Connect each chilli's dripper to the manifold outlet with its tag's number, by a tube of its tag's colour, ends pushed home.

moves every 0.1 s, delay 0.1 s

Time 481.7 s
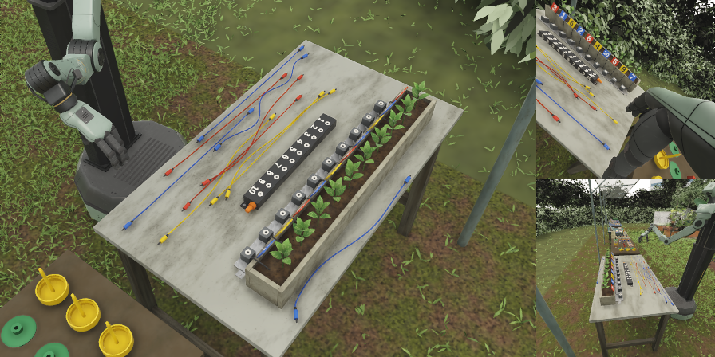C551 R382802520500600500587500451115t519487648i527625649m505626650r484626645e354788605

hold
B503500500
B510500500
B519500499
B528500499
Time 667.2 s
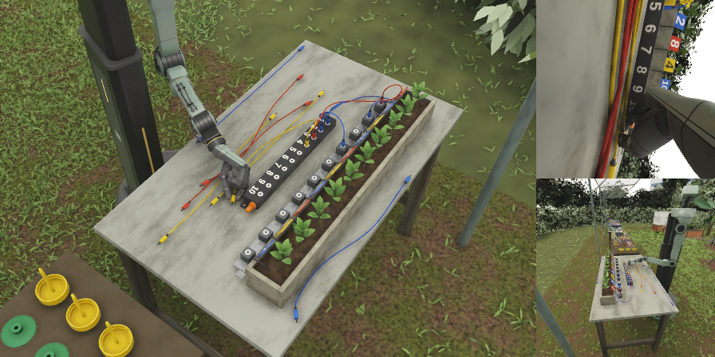C551 R470868528489549414599497485000t520545647i521573650m508552582r487549573e409835657

R499498501m500500496r500501497
R499495500m500500497r500501497
R499490500t500502500i501495499m500501497r500501497
R500485500t500500501i500498500m500502499r500502499
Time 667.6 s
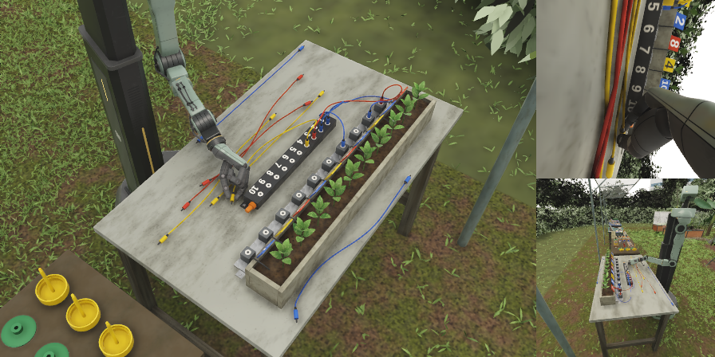C551 R470865528488550414599497485000t520543648i521571649m508553577r487550568e409835657

R500484500m500501501r500501501
R500483500t500503499m500500503r500500502
R500488500i500496500r500499502
Rm500500502r500499502
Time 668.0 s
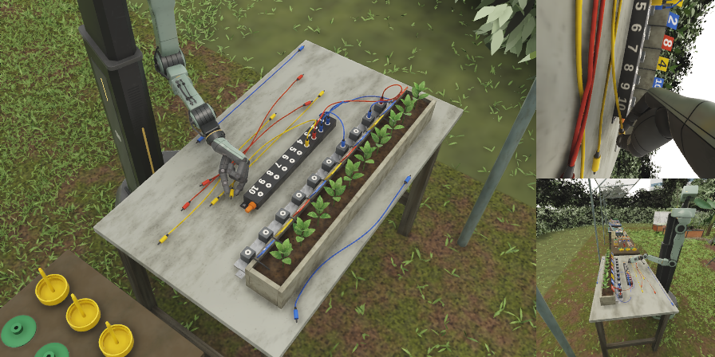C551 R470860529488550414599498485000t520544648i521572650m509553579r487550570e409835657

Ri501496499
Rt500504499i501496498m500500501
R500499500i501495498
R505490504t500505499
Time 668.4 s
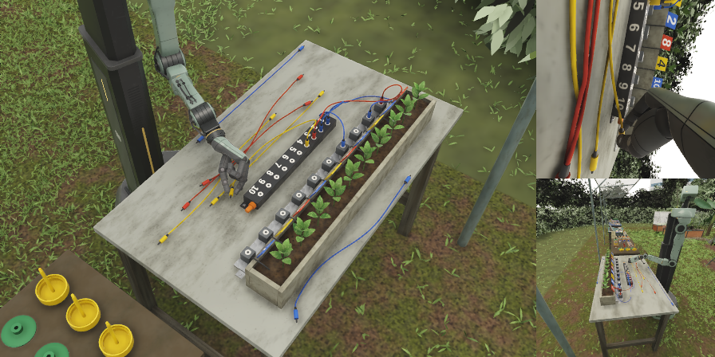C551 R470859528488550414599498485000t520543648i522571650m509553580r487550571e409835657

R511478509m500500499r500500499
R514474511501504500500
R515475510503509499500t501505499
R515475509503511499500r500501499
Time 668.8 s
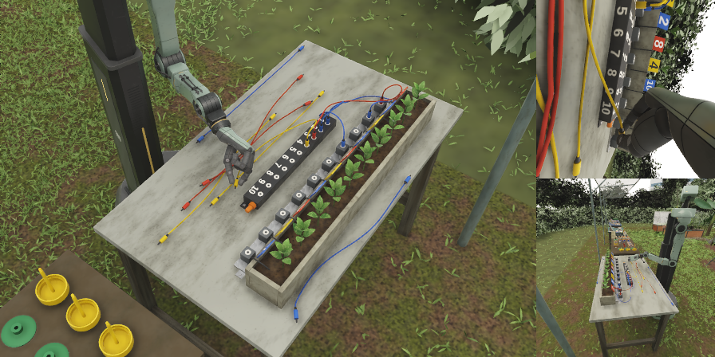C551 R475849533483552416598497478000t519544648i522571650m509553579r487550571e410835656

R515474509504512499500
R520471512506515498500
R525467514508519497500t501506499i501494499
R529468517509521495500t501508498i501492498m500500498r500500499
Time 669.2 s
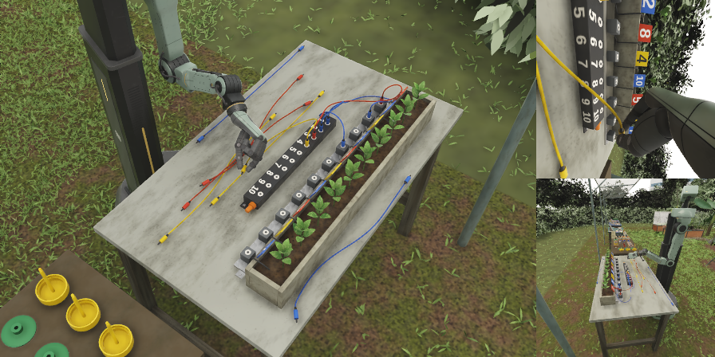C551 R483837538466559427590497456000t520544648i522571650m509553579r487551570e418834647

R534470520510522494500t501509497i501491497
R538473523511523492500t501510496i502489496m500501497r500501498
R542477527510522489500t501512496i502488496
R544481529509521486500
